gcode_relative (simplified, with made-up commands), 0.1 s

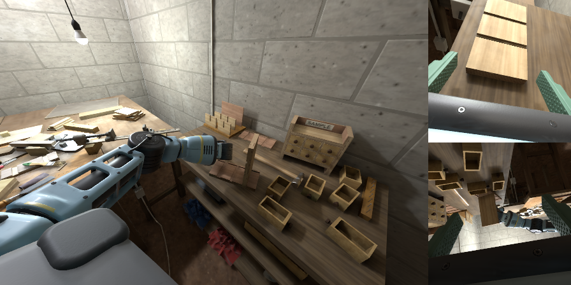R 471 -378 1098, 6 73 -68, -100 9 0, 110. L 669 430 859, 23 85 -47, 97 -26 2, 110. Base. Head 31 34. Camera 189 45 1331, 71 42 -57, 51 -86 0

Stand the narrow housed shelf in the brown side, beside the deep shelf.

T2 G91 G1 X2.6 Y5.5 Z-5.8 A-0.2 B0.4 C-0.4 S110.0
